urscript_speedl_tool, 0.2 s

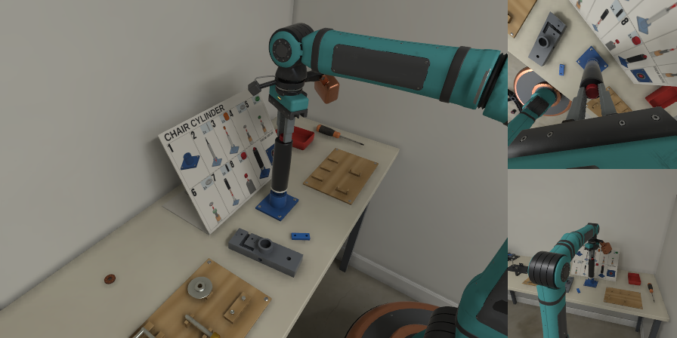R 90 424 717, 0 100 0, -42 0 91, 23. Base. Camera 1455, 2 60 80, 100 -3 0

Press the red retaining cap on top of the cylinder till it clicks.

speedl(in_tool([-0.002, 0.003, 0.014, 0.00, 0.00, 0.00]), a=5)
rq_move(255)
set_base([0.000, 0.000, 0.00])
